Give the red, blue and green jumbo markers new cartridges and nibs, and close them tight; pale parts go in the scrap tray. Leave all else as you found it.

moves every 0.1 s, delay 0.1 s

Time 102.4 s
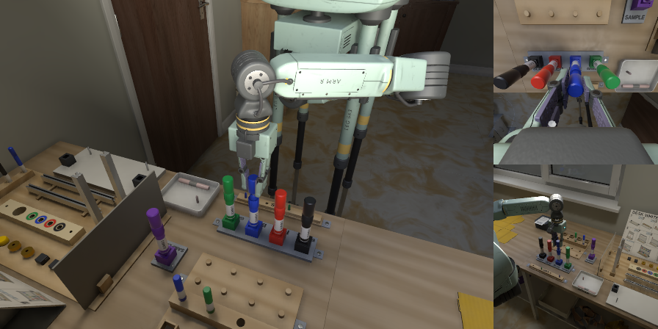C538 R503606370500600500408500539023e589559396

R492500481
R488515471
R485528465
R485533465
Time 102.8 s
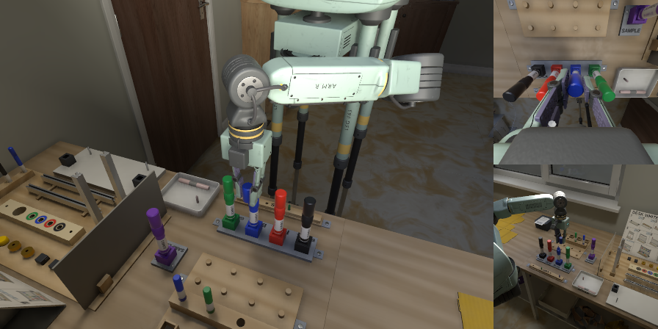C538 R498611360500600501408500539023e582561391

R486537466
R487540468
R488543472
R490543477
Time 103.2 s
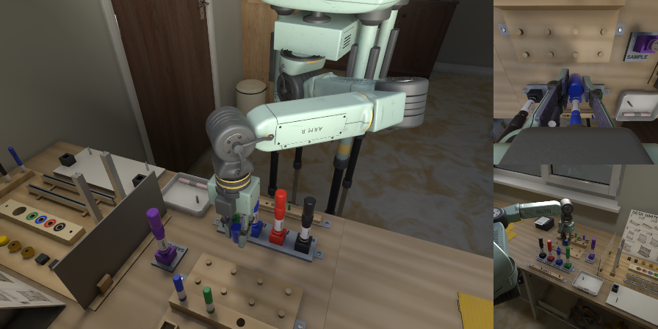C538 R492630345500600501408500539023e575570383

R494542486
R498537494
R499526499
R500514500500500500514
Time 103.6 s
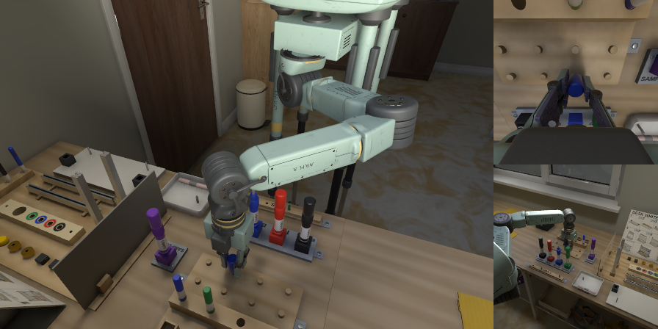C538 R491643342500600500408500539023e573578381

R500506500
R500503500
hold
hold
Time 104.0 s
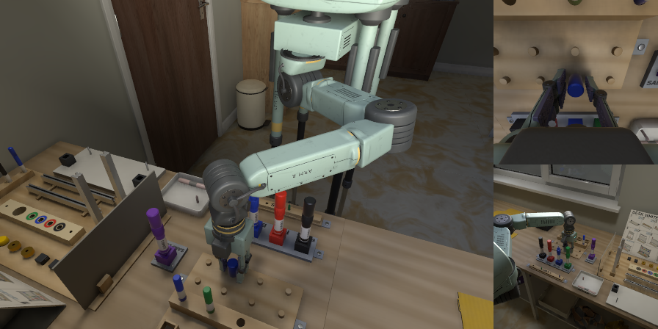C538 R491645343500600500408500539037e573579381

hold
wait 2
R500489500
R501476500
R502462504
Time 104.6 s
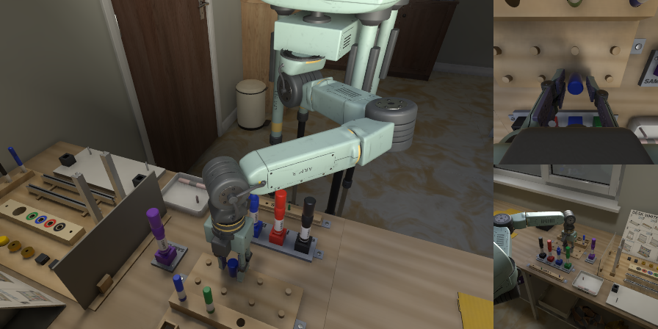C538 R491640342500600500408500539037e573576381

R503454509500500500481
R507452518
R511456527
R515459534
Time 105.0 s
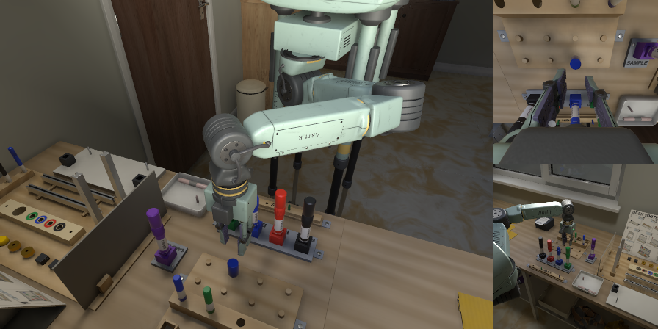C538 R494621350500600500408500539026e577566385

R516464537e521477520
R516469538
R515474537
R511487528
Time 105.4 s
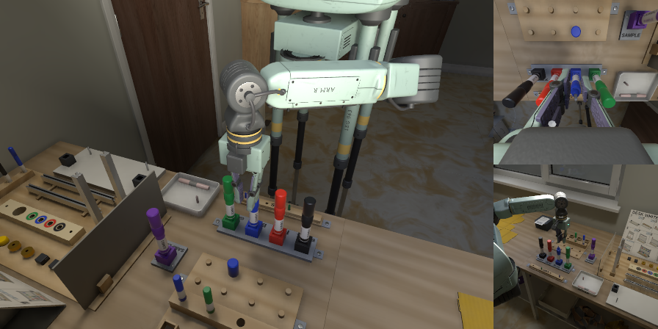C538 R501606367500600499408500539018e586558394

R507502516501499500500
R503514507
R501519502
R500513500
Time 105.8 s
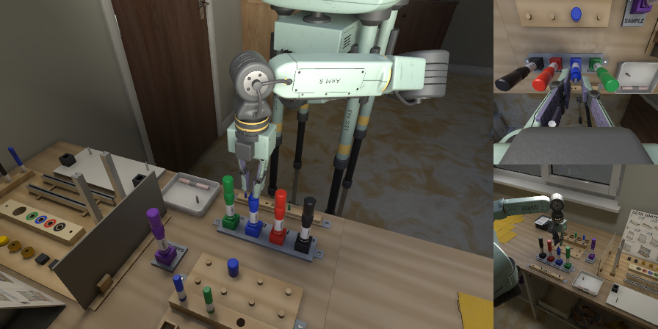C538 R502611370500600500407500538018e589560395

R500505500
hold
R500500500500500500482
hold
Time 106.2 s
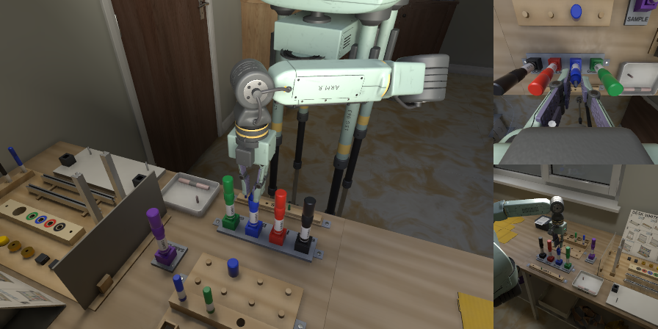C538 R502612370500600500407500538014e589560395

hold
hold
hold
hold
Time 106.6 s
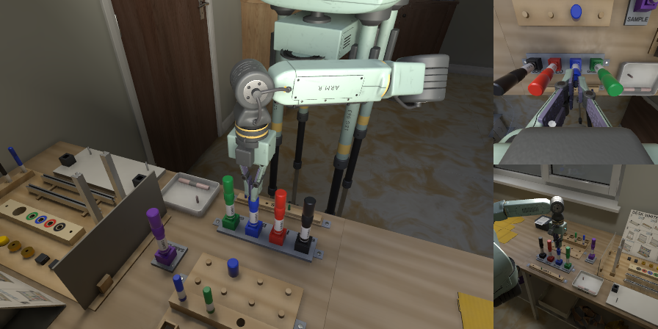C538 R502612370500600500407500538006e589560395

hold
R500496500
R500494500
R500495500
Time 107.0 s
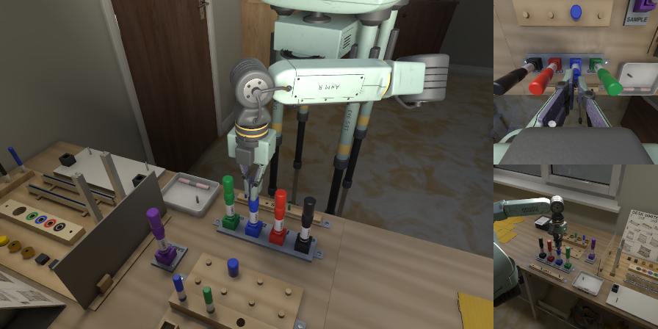C538 R502610370500600500407500538005e589560395

hold
hold
hold
R499490501
R497481505
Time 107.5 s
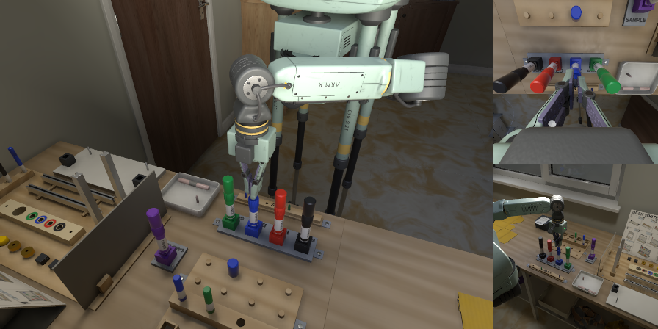C538 R502610370500600500407500538005e588559395

R489476516
R479479528e485490495
R470489535e477497487
R464499537e471497485
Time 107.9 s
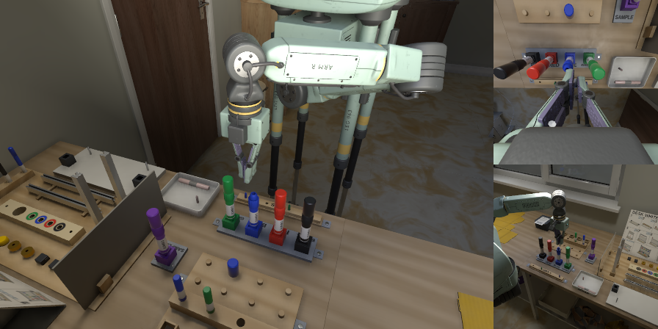C538 R496601378500600499407500538005e582555393

R461510534e466503481
R459518531e462512477
R460525526e461511480
R460530522
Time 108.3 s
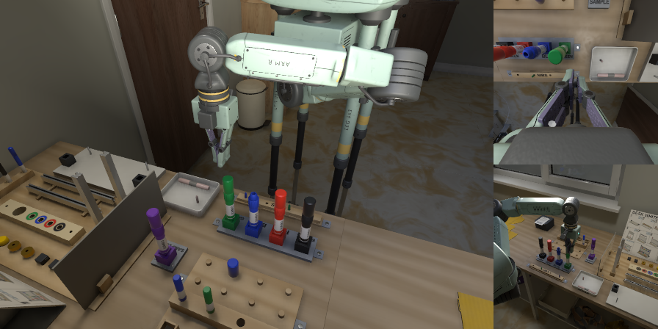C538 R477608394501600500407501538005e566557385

R463533517e461516483
R464537513e461529481
R466542509
R470543506
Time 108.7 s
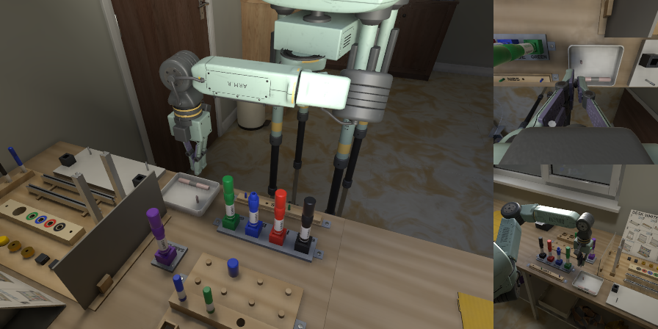C538 R463621400501600500408500538005e549566378

R479538503
R488530500
R495517499
R499505499
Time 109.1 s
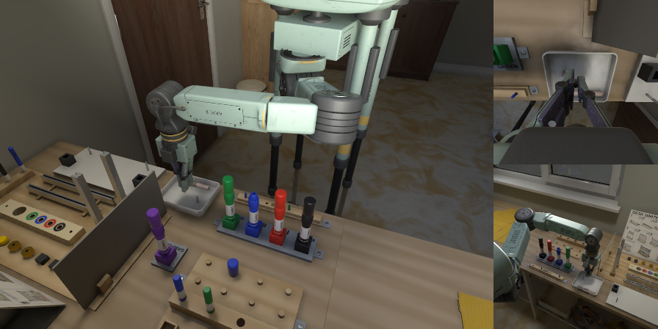C538 R455636401500600500408500538005e542572376

hold
hold
R500506499
R500513499
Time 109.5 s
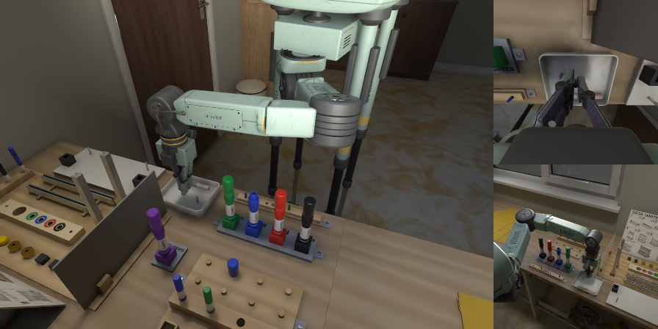C538 R455638401500600500407500538005e542572376

R501517500
R501515500500500500514
R500509500
R500505500
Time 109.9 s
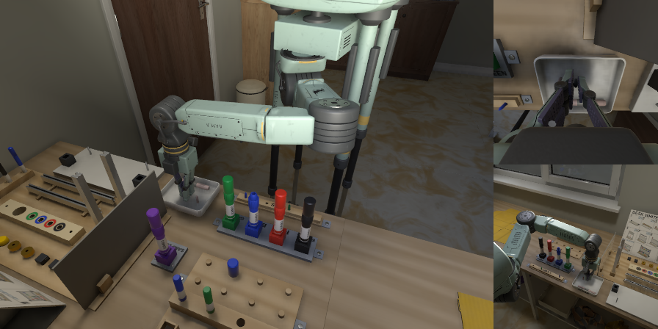C538 R455643401500600500407500538013e542575375

R500501500
hold
hold
hold
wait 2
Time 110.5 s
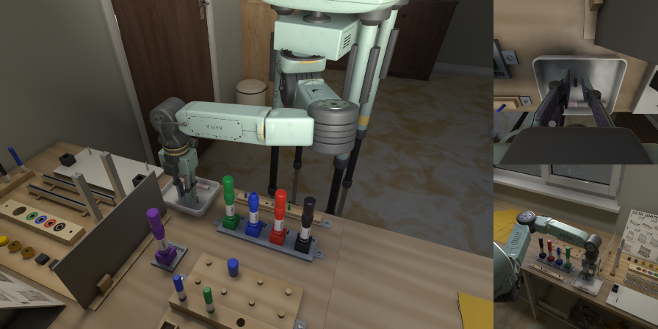C538 R455643401500600500407500538020e542575375

hold
R500490500
R501478499
R505465497499502500500
R510457494500503500516
